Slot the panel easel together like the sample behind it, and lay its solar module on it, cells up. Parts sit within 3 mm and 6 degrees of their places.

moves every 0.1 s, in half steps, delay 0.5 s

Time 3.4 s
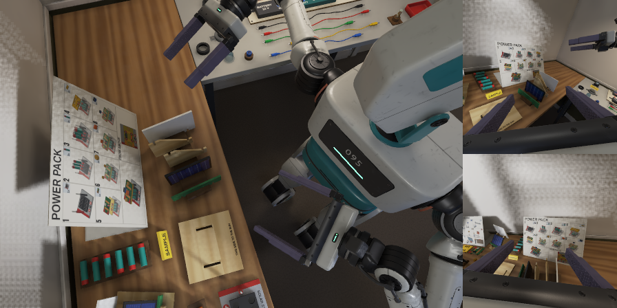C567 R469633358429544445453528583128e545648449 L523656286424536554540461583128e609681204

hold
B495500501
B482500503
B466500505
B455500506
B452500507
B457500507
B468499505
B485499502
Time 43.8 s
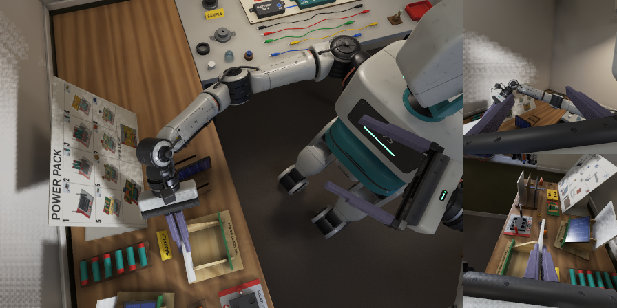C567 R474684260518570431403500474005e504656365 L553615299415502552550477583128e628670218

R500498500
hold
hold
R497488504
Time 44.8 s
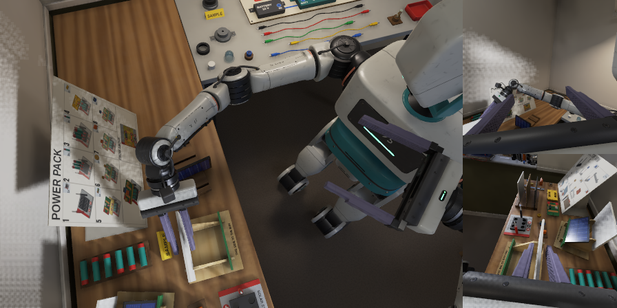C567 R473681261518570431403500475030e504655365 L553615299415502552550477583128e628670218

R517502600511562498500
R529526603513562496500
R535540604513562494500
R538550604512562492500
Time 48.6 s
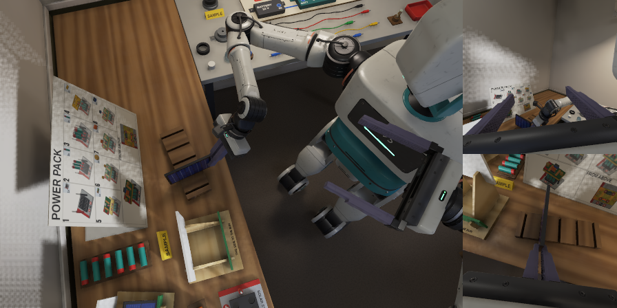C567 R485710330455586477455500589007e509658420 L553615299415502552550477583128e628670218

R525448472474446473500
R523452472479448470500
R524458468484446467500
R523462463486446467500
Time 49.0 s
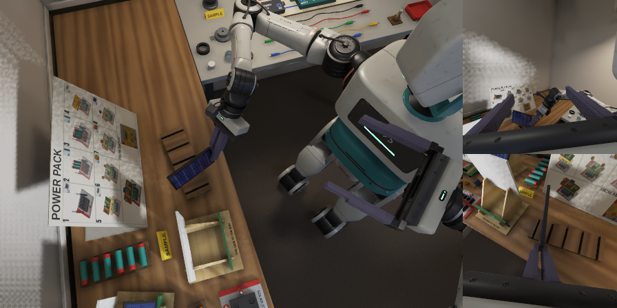C567 R489695328478585453432521570007e516654432 L553615299415502552550477583128e628670218

R521464461490446466500e452508402
R518466458494448464500
R512468455498452467500
R508474457499460473500
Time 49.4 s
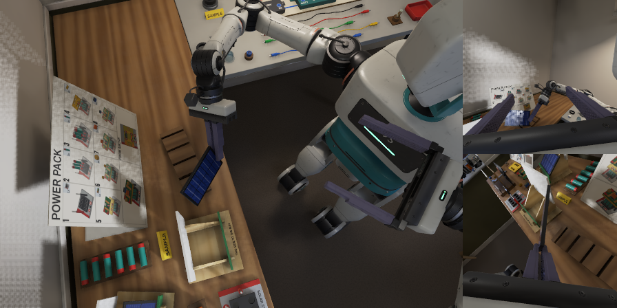C567 R494685322520576439418548533007e512655427 L553615299415502552550477583128e628670218

R502482466501472482500
R500490480502484488500
R498496489
R498500498
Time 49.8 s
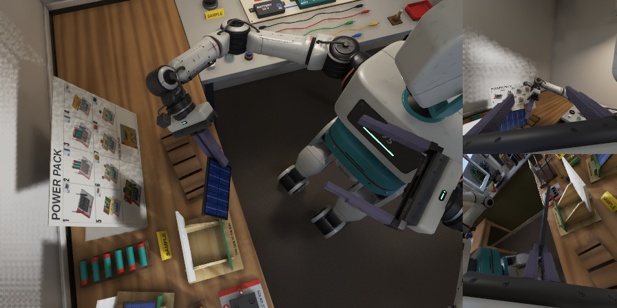C567 R497677313561562452428570499007e502656401 L553615299415503552550477583128e628670218

R500500500500500500500
hold
R500500500498500500500
hold
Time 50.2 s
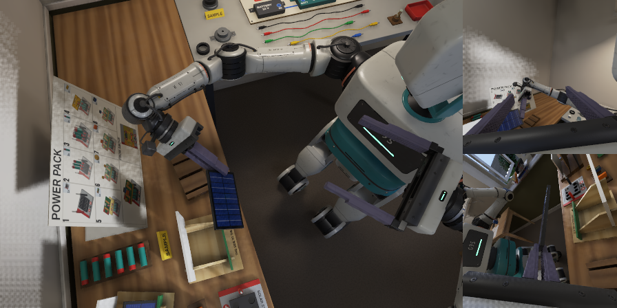C567 R498674307574556462437577489007e501654383 L553615299415502552550477583128e628670218

hold
B502500501
B510500506
B525500514
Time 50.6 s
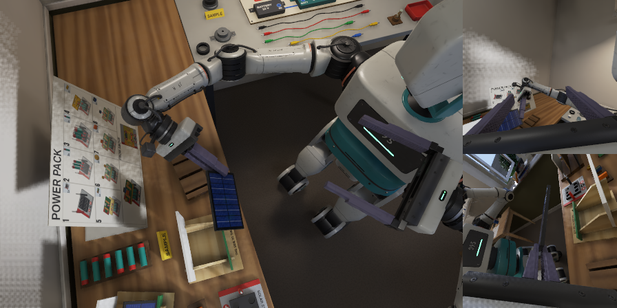C567 R498674307574556462437577489007e501654383 L553615299415502552550477583128e628670218

B538501522
B543501525
R499500496 B538501522
B524500514
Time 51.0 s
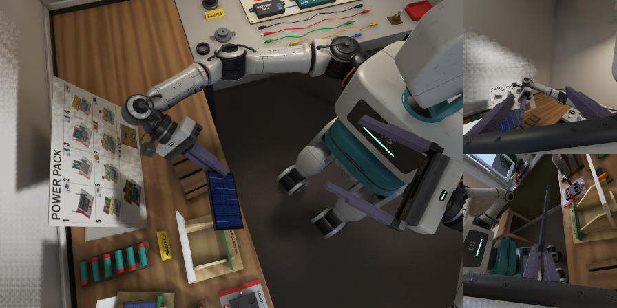C567 R497674306574555462437576488007e500655382 L552615298414502551550477584128e628670217

R501498504
hold
hold
hold
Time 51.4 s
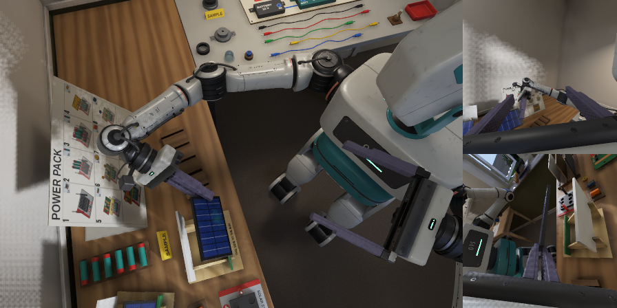C567 R486675286577555468438577484007e484654362 L542615281411502546544477587128e623670207

hold
hold
hold
hold
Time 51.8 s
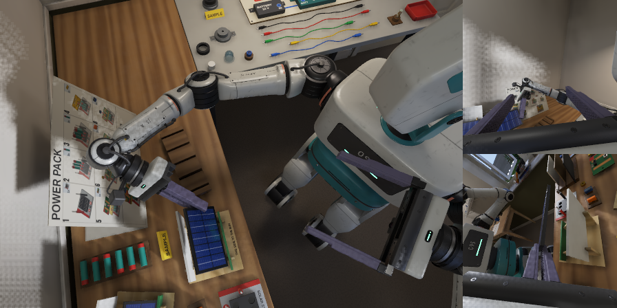C567 R486674285577555468438576483007e483654360 L541615281411502545543477587128e623670206

R500512500
R500530500
R500554500
R502574499
R502584501
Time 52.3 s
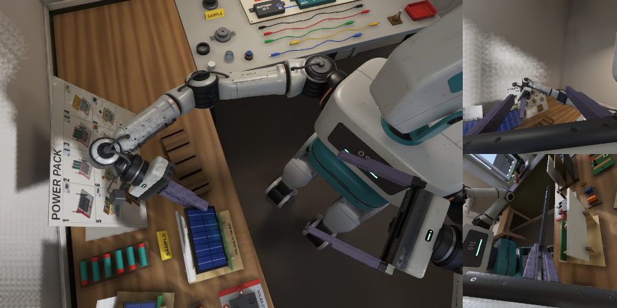C567 R486675284577555468438577483007e483655360 L541615280411502545543477587128e623670206

R502580501
R500560500
R500538500
R501516498
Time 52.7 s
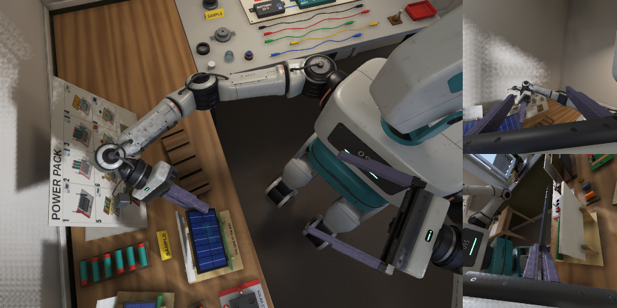C567 R486686284577555468438577483007e483660362 L541615280411502545543477587128e623670206

R500504500
hold
hold
hold
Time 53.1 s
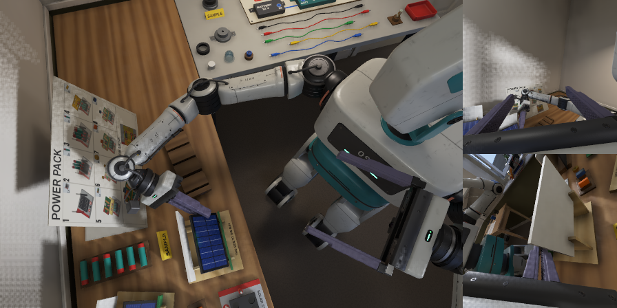C567 R486699284577555468438577483007e484666362 L541615280411502545543477587128e623670206

hold
R502498501
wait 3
R500502500
R500506500
R501510498
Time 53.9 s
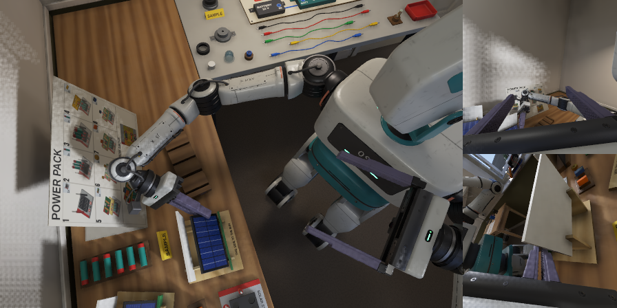C567 R486700284577555468438577483007e484666363 L541615280411502545543477587128e623670206

R501510498
R500510500
R500510500
R502510501
R504510501
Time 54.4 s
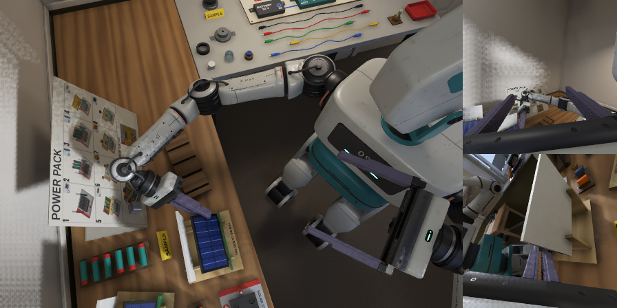C567 R486701284577555468438577483007e484667362 L541615280411502545543477587128e623670206

R502510501
R502510501
R502512501
R500512500
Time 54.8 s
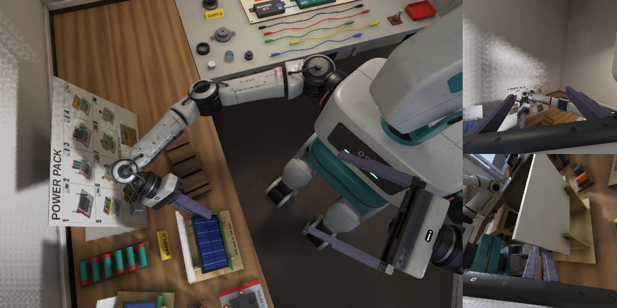C567 R486703284577555468438577483007e484668362 L541615280411502545543477587128e623670206

R498510499
hold
hold
R498500499500502500518
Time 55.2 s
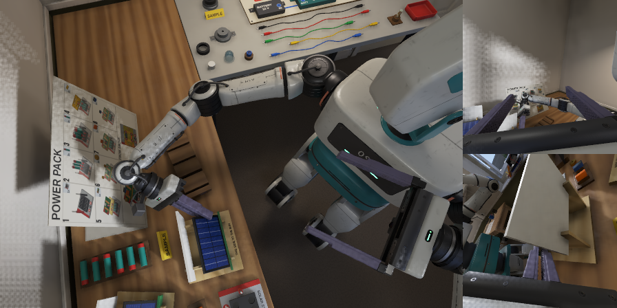C567 R487706284577555468438577483007e484669363 L541615280411502545543477587128e623670206

R498498499
hold
hold
hold
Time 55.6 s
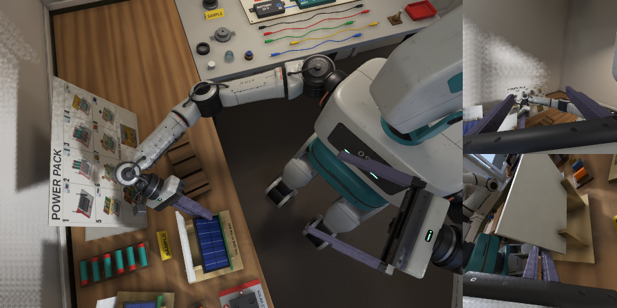C567 R487707284577555468438577483007e484669363 L541615280411502545543477587128e623670206

hold
R500500500
hold
hold
R497500512
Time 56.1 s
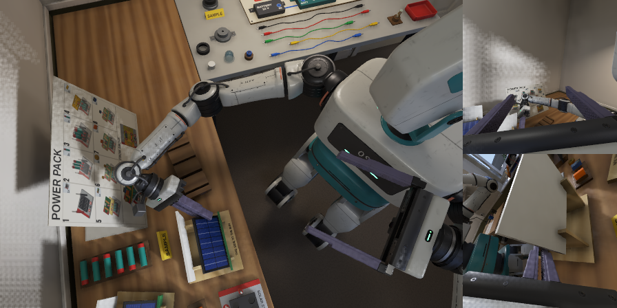C567 R487707284577555468438577484011e484669363 L541615280411502545543477587128e623670206

R495500526
R494496540500498500500
R497488549
R508468558
R518450565500500500535
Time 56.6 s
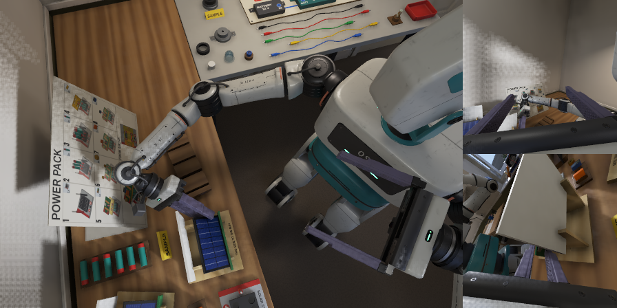C567 R487707284577555467438577484025e484669364 L541615280411502545543477587128e623670206

R522442566
R521444561
R515460545
R509476527
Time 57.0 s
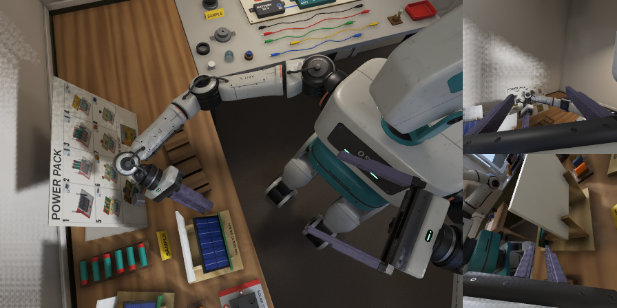C567 R486705294577555468438576483025e484668374 L541615280411502545543477587128e623670206

R505488512
hold
hold
hold
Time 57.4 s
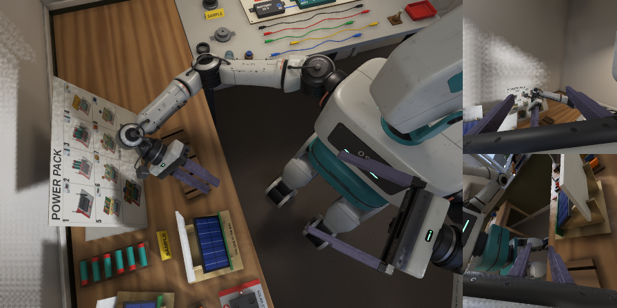C567 R490693307576556467437576484059e485664388 L541615280411502545543477587128e623671206

hold
hold
R500502500
hold
